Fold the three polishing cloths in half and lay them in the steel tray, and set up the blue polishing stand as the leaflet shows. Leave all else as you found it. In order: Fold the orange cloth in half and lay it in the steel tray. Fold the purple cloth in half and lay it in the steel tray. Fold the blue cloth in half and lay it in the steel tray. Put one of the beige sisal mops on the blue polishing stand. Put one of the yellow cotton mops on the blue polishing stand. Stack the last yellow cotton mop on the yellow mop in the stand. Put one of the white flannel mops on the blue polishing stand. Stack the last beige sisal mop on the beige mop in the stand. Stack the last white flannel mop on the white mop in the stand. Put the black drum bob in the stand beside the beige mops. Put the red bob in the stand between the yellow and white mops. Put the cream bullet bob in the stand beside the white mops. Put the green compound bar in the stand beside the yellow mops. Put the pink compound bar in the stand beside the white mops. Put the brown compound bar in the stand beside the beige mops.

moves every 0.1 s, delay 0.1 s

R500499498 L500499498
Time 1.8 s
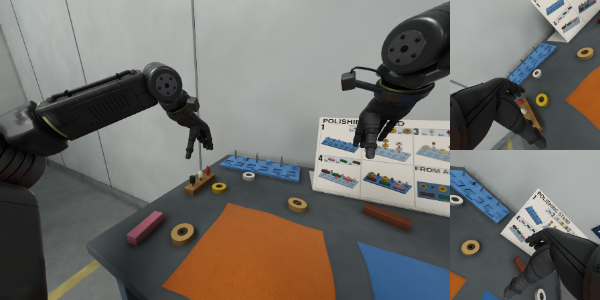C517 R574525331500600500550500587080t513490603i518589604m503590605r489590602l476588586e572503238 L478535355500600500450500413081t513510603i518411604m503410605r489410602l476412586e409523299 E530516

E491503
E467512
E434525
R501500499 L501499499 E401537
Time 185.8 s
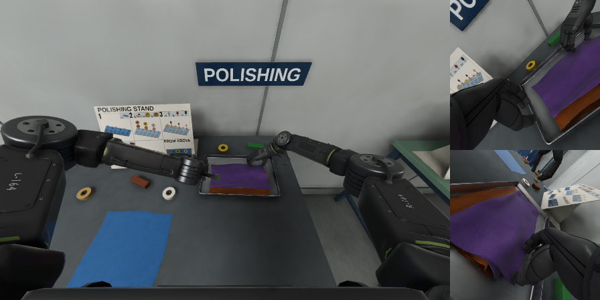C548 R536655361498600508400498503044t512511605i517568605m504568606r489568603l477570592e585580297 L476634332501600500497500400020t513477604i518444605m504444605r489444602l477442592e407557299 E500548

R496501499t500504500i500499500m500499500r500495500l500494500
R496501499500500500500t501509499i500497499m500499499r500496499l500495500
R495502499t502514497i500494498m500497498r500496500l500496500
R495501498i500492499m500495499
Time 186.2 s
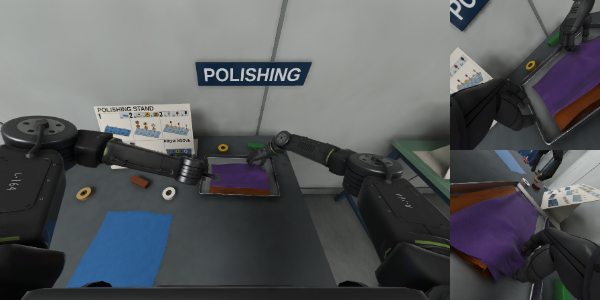C548 R535655361498600508400498503033t512517604i517562605m504563605r489560602l477562592e585580297 L476634332501600500497500400020t513477604i518444605m504444605r489444602l477442592e407557299 E500548

R495501498t501509498r500497500l500497500
R496500498t500504499i500497500m500497500r500497500l500497500e496498503
R497500499t500503500i500497500m500497500r500497500l500497500
Rr500497500l500497500
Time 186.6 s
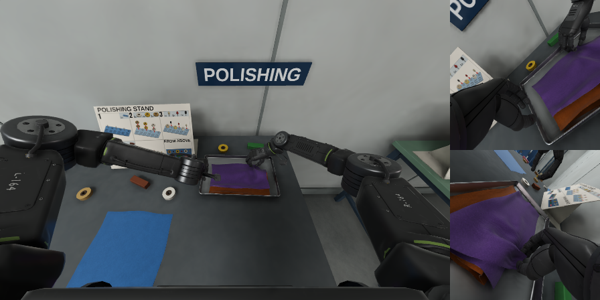C548 R533655361498600508400498503013t513530602i517554604m504558604r489555602l477557592e584580297 L476634331501600500497500400020t513477604i518444605m504444605r489444602l477442592e407557299 E500548

Rt500503500i500498500m500498500r500497500l500497500
Rt500501500m500498500r500497500l500497500
Rt500498501i500500501
Rt500498501r500498500l500498500
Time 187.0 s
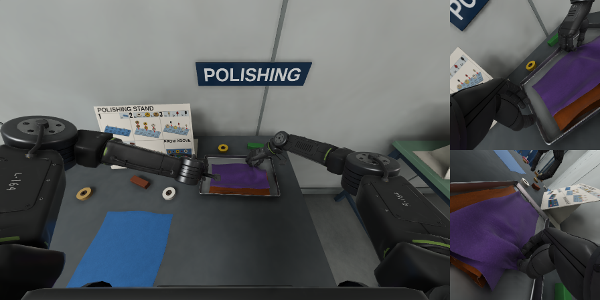C548 R533655361498600508400498503008t513532602i517551604m504554604r489551602l477553592e584580298 L476634331501600500497500400020t513477604i518444605m504444605r489444602l477442592e407557299 E500548

R500500498t500503499i500497500m500498500
R499500498t501506498m500497500r500498500l500498500
Ri500497499
R499500499i500498499
R499500499t500502500i500498500m500498500r500499500l500499500
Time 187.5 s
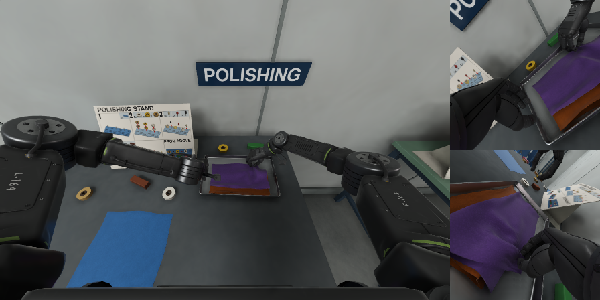C548 R533655361498600508400498503002t514535601i517549604m504551604r489549602l476550592e584580298 L476634331501600500497500400020t513477604i518444605m504444605r489444602l477442592e407557299 E500548

hold
Rt500502500i500498500r500499500l500499500
Rt500504499i500497499m500498499r500498500l500498500
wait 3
Rr500499500
hold
hold
R500496498
R500492497
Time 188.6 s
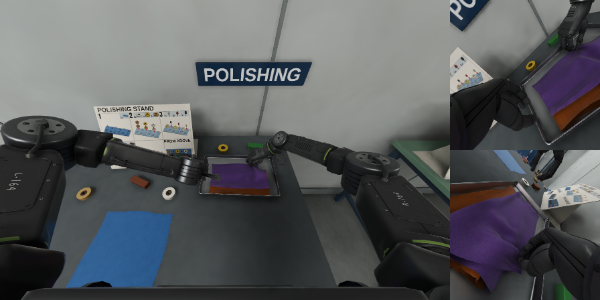C548 R532655361498600508400498503001t514535602i517548604m504549604r489545602l476548592e583580298 L476634331501600500497500400020t513477604i518444605m504444605r489444602l477442592e407557299 E500548

R500486495
R499481492i500496499l501499500
R499480489
R499481486
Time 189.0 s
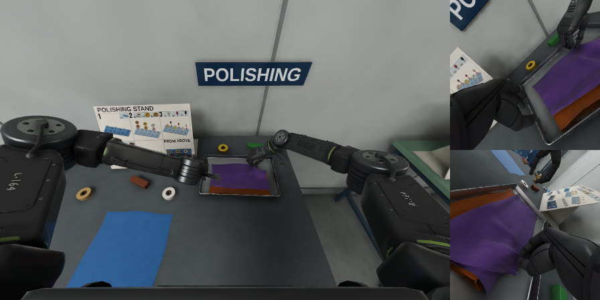C548 R532652359499600508400498503000t513536602i517548604m504549604r489545602l477548592e586577297 L476634331501600500497500400020t513477604i518444605m504444605r489444602l477442592e407556299 E500548

R499484483t501504499
R499486482m500499500
R499489482
R499491482r500499500
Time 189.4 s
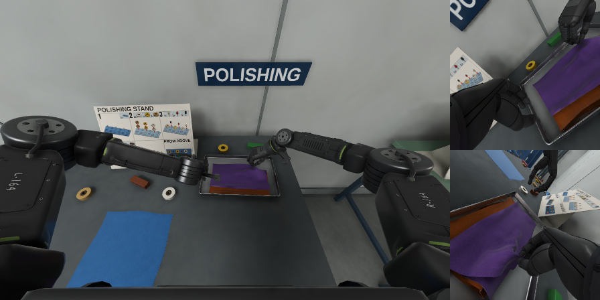C548 R532646354499600509400498503000t513536602i517548604m504549604r489545602l477547592e592573295 L476634331501600500497500400020t513477604i518444605m504444605r489444602l477442592e407557299 E500548

R499493485m500499500e508492496
R499495488t501504499l500499500
hold
Ri500495499m500499500
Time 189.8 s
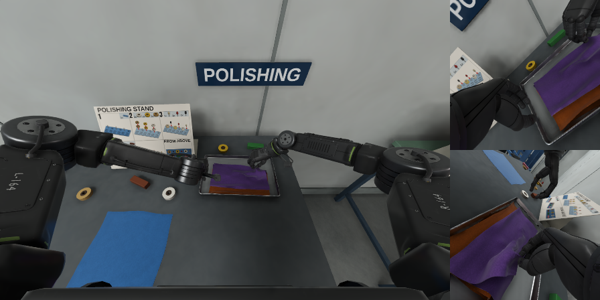C548 R532643349498600509400498503000t513536602i517548604m504548604r489544602l477547592e596570293 L476634331501600500497500400020t513477604i518444605m504444605r489444602l477442592e407557299 E500548

Rt501505498m500498500
Rr500499500
Ri500495498l500499500
hold
R500499498m500498499
R499499496i499495498
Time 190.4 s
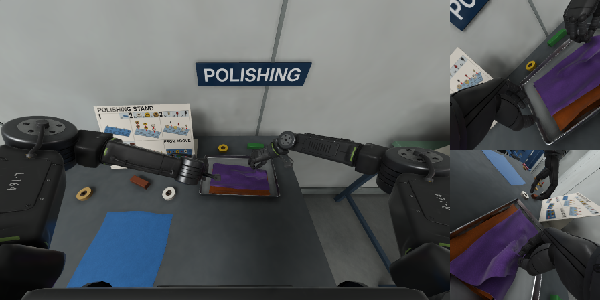C548 R532643349498600508400498503000t513536602i518547605m504547604r489544602l477545592e597570293 L476634331501600500497500400020t513477604i518444605m504444605r489444602l477442592e407557299 E500548

R497499493t500506498
R495499489
R494499485
R494501484
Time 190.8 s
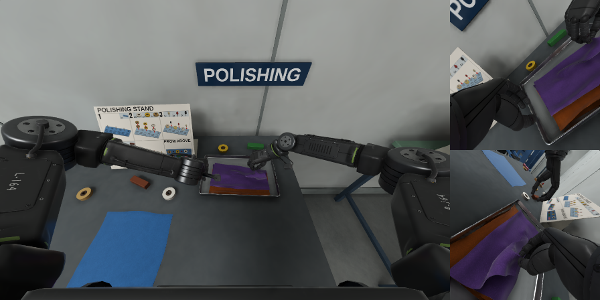C548 R531643346498600508400498503000t513536602i517547605m504547604r489543602l477545592e597570292 L476634331501600500497500400020t513477604i518444605m504444605r489444602l477442592e407557299 E500548

R494502483
R493504484
R493504485
R494504487
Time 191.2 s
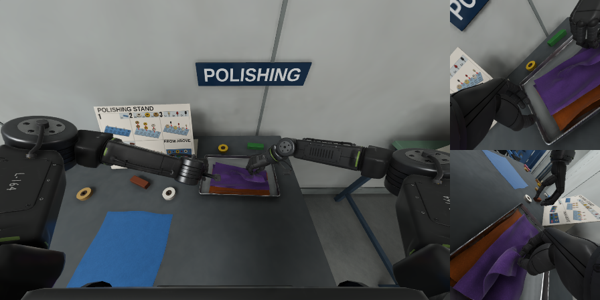C548 R529644341498600508400498503000t513536602i517548605m504547604r489543602l477545592e599569291 L476634331501600500497500400020t513477604i518444605m504444605r489444602l477442592e407557299 E500548

R496503490
R498502494
hold
hold
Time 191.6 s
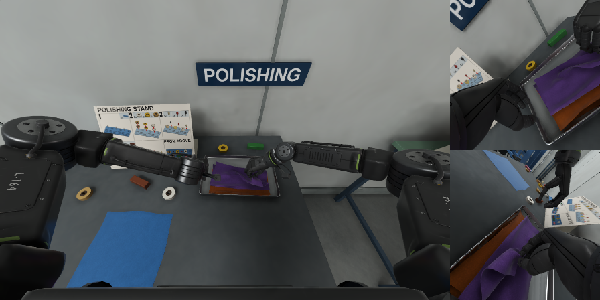C548 R528646338498600508400498503000t513536602i517548605m504547604r489543602l477545592e600569291 L476634331501600500497500400020t513477604i518444605m504444605r489444602l477442592e407557299 E500548

hold
R501500502
R503500505
R505501510
R507501513e495502504
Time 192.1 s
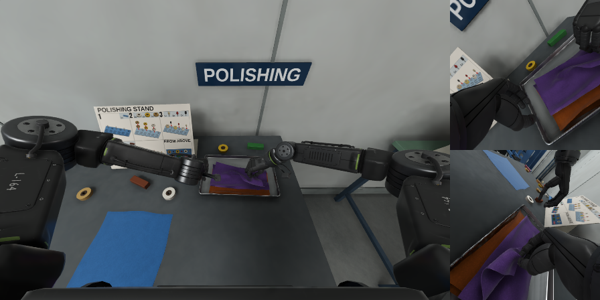C548 R528646339498600508400498503000t513536602i517548605m504547604r489543602l477545592e599570291 L476634331501600500497500400020t513477604i518444605m504444605r489444602l477442592e407557299 E500548

R508501515
R508502515
R508503515
R508504515
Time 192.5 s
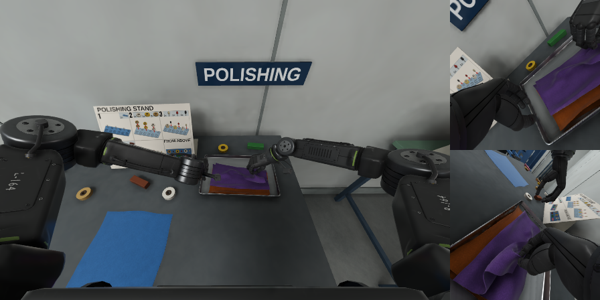C548 R531646344498600508400498503000t513536602i517548605m504547604r489543602l477545592e598570292 L476633331501600500497500400020t513477604i518444605m504444605r489444602l477442592e407556299 E500548

R508504513
R507503512
R505503509
R504502507
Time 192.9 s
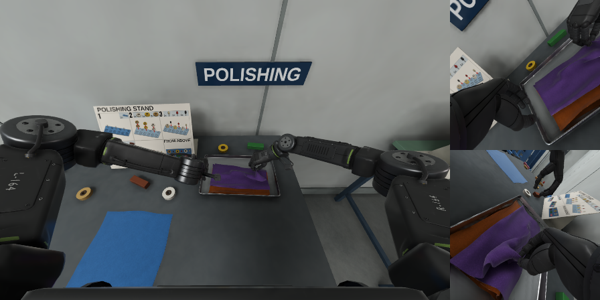C548 R534648350498600508400498503000t513536602i517548605m504547604r489543602l477545592e596573293 L476633331501600500497500400020t513477604i518444605m504444605r489444602l477442592e407556299 E500548

hold
hold
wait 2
R501500502
R502502505
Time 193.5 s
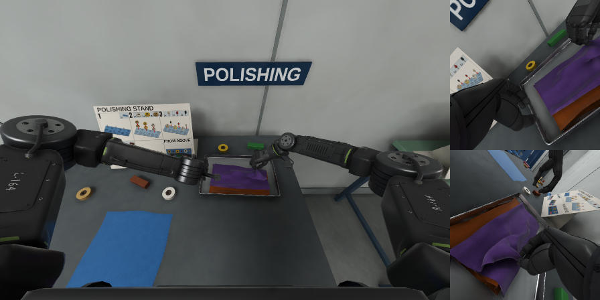C548 R535648352498600508400498503000t513536602i517548605m504547604r489543602l477545592e595574293 L476633331501600500497500400020t513477604i518444605m504444605r489444602l477442592e407556299 E500548

R503503509
R503505511
R501507510
R498510508
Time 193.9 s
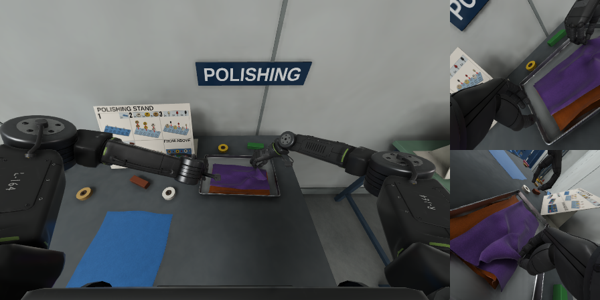C548 R536649355498600508400498503000t513536602i517548605m504547604r489543602l477545592e592575294 L476633331501600500497500400020t513477604i518444605m504444605r489444602l477442592e407556299 E500548

R495511506
R492511503
R492509501
R493505500
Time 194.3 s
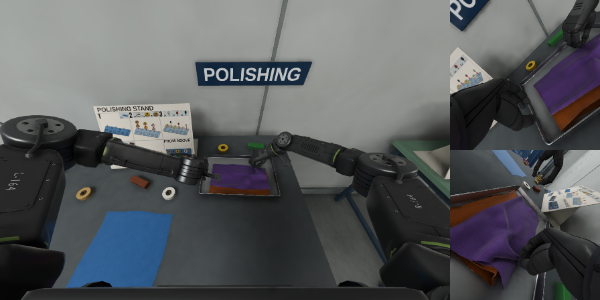C548 R534653357498600508400498503000t513536602i517548605m504547604r489543602l477545592e588578296 L476633331501600500497500400020t513477604i518444605m504444605r489444602l477442592e407556299 E500548

R496502499
hold
hold
hold
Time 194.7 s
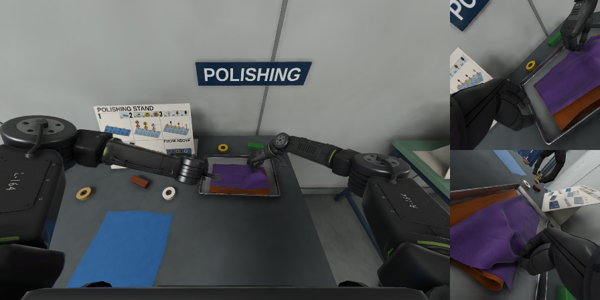C548 R533654358498600508400498503000t513536602i517547605m504547604r489543602l477545592e587579297 L476633332501600500497500400020t513477604i518444605m504444605r489444602l477442592e407556299 E500548

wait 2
R500502499t501504499i500496499m500499500r500501500l500501500
R502502499t500496500i500502500m500504500r500507500l499506500
Rt500487502i500509501m500510501r500514501l499513500
R503502498t500484502i500512501m500512501r500512500l500514500
R504501498t500487502i500513501l500508500
R504501498i501513501r500505499l501506500
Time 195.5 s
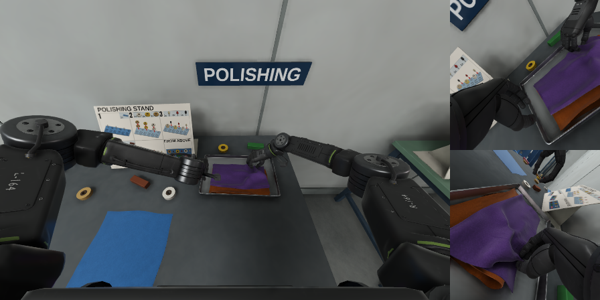C548 R533655358498600508400498503014t513526604i517551604m504555605r489555603l476556592e587579296 L476633332501600500497500400020t513477604i518444605m504444605r489444602l477442592e407556299 E500548

R503501498t500496500i501511501
R503502498t500497500i501509501
Rt500496500
hold
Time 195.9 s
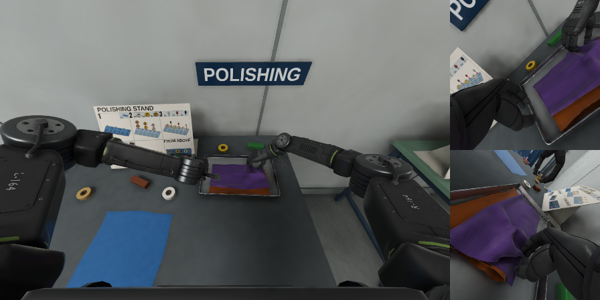C548 R534655358498600508400498503027t513520604i518560605m504560606r489560602l477562592e588579296 L476633332501600500497500400020t513477604i518444605m504444605r489444602l477442592e407556299 E500548

hold
Rt500498500
Ri500504501
R500501498t500501500m500499500r500498500l500498500e497498503
R500498498t500507499i500499500m500498499r500496500l500495500
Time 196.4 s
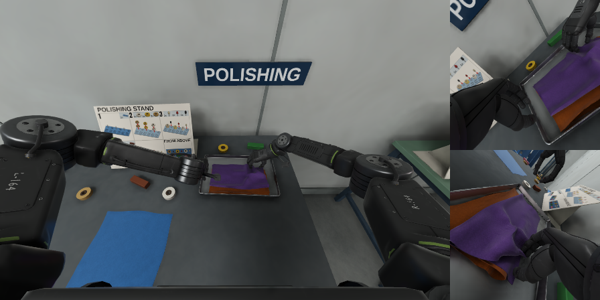C548 R535655358498600508400498503030t513518604i518562605m504560606r489560602l477562592e588579296 L476633332501600500497500400020t513477604i518444605m504444605r489444602l477442592e407556299 E500548

R500495498t501511498i500496500m500497499
R501495498t501511498i500495499m500497499r500497500
Rt500506499r500498500l500498500
Rt499492502i500501501m500503501r500504500l500505500
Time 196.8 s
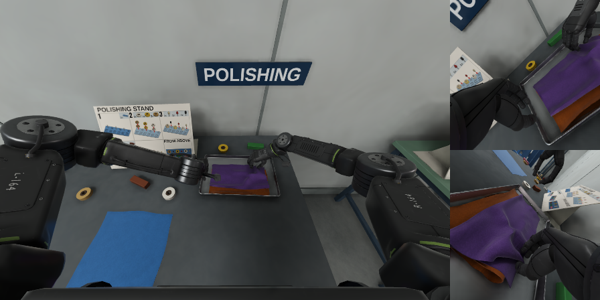C548 R535654357498600508400498503016t514528603i517558604m504556604r489556602l477557592e588578296 L476633331501600500497500400020t513477604i518444605m504444605r489444602l477442592e407556299 E500548

Rt499490502i500502501
hold
R499499499t500502500i500497500m500497500r500496500l500496500
R498499499t500506500i500495500m500495500l500496500
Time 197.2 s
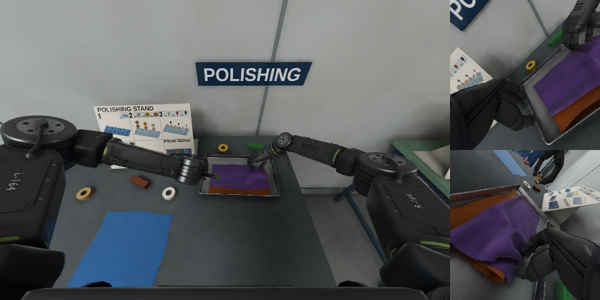C548 R535654357498600508400498503026t512520604i517559605m504559606r489560602l477562592e589578296 L476633331501600500497500400020t513477604i518444605m504444605r489444602l477442592e407556299 E500548

R496499499i500495500m500495500r500495500l500496500
R495499499t500504500i500495500m500495500r500495500l500494500
R495499499t500504500i500495500m500495500r500495500
R495499499t500504500i500495500m500494500r500495500l500494500
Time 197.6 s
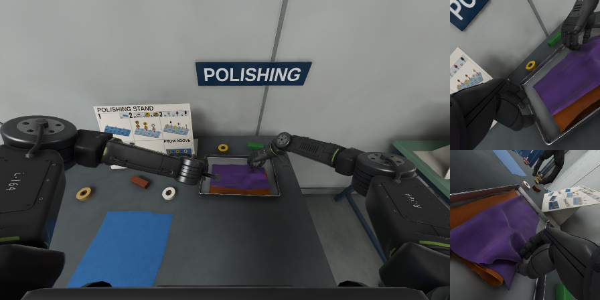C548 R534653357498600508400498503014t513527604i517553605m504553606r489553602l477555592e588578296 L476633331501600500497500400020t513477604i518444605m504444605r489444602l477442592e407556299 E500548

R495500499t500504500i500495500m500494500r500495500l500494500
Rt500504500i500495500m500494500r500495500l500494500
Rt500504500i500494500m500494500r500495500l500494499
Rt500504500i500494500m500494500r500495500l500493499
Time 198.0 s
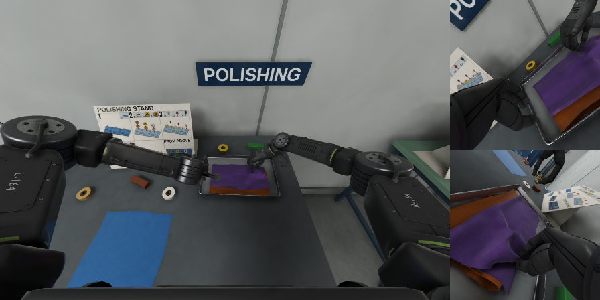C548 R533654357498600508400498503003t513531605i517547606m504546606r489546602l477547592e587578296 L476633331501600500497500400020t513477604i518444605m504444605r489444602l477442592e407556299 E500548

Rt500505500i500494499m500494499r500495500l500494500
Rt500506500i500493498m500494499r500494500l501495500
Ri500495498m500497499
Rt501509497i499494498m500496498
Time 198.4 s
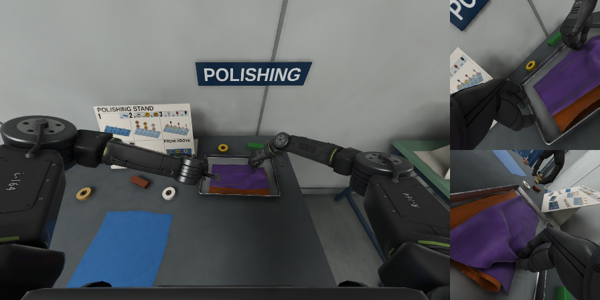C548 R533654357498600508400498503000t512531606i518544606m503542607r489540603l477540592e587578296 L476633331501600500497500400020t513477604i518444605m504444605r489444602l477442592e407556299 E500548

Rt501515495i499492497m500495497
Rt502517493i499490496m500494497
hold
Rt502517494
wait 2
R500495498
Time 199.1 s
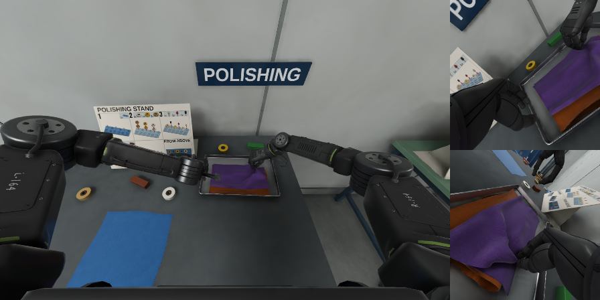C548 R533654357498600508400498503000t511532605i519542605m502541606r489538602l477539592e587578296 L476633331501600500497500400020t513477604i518444605m504444605r489444602l477442592e407556299 E500548

R500491497
R500485495
R500482493
R500481490
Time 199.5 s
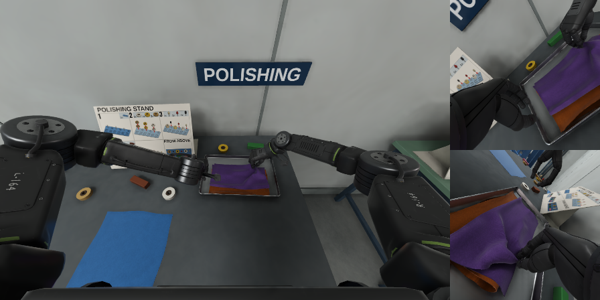C548 R533651356498600508400498503000t511532605i519542605m502541606r489538602l477539592e589577296 L476633331501600500497500400020t513477604i518444605m504444605r489444602l477442592e407556299 E500548

R501482487
R501483485
R502484485e512488495
R501487487e509489496
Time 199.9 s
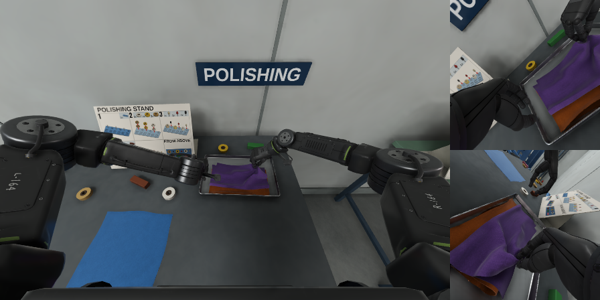C548 R533645352499600509400498503000t511532605i519542605m502541606r489538602l477539592e594572294 L476633331501600500497500400020t513477604i518444605m504444605r489444602l477442592e407556299 E500548

R501490490
hold
hold
hold
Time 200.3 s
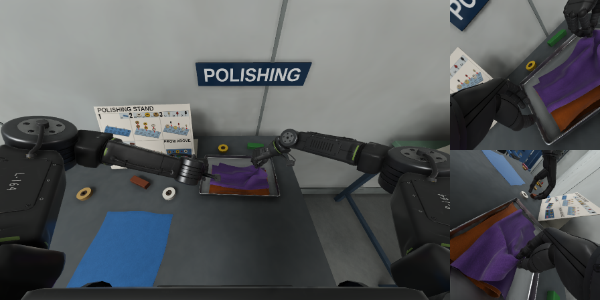C548 R534642350498600509400498503000t511532605i519542605m502541606r489538602l477539592e597569293 L476634331501600500497500400020t513477604i518444605m504444605r489444602l477442592e407557299 E500548

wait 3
R499499498
hold
hold
R499499499
hold
hold
R498492496
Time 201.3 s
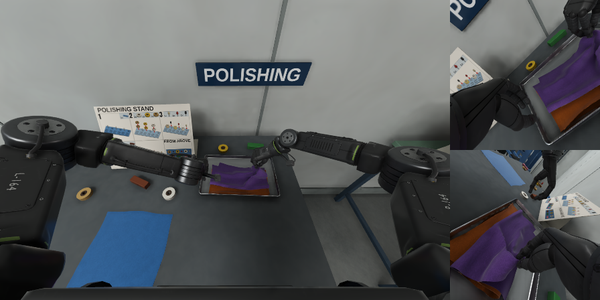C548 R533642350498600508400498503000t511532605i519542605m502541606r489538602l477539592e597569293 L476634331501600500497500400020t513477604i518444605m504444605r489444602l477442592e407557299 E500548

R496484494
R494474491
R493467488
R491463487
